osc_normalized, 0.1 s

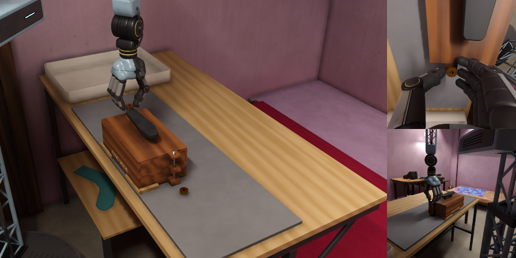R 393 338 152, -2 -3 -100, -73 -68 3, 25, tips 0 -25 176, 30 21 178, 0 24 179, -30 22 178. Camera 889 -1025 891, -16 85 -51, 98 20 2

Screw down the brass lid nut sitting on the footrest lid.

[0.000, 0.000, 0.000, 0.000, 0.000, 0.000, 0.88, 0.000, 0.009, -0.003, 0.000, -0.010, 0.000, 0.000, 0.000, 0.000, 0.000, 0.000, 0.000]
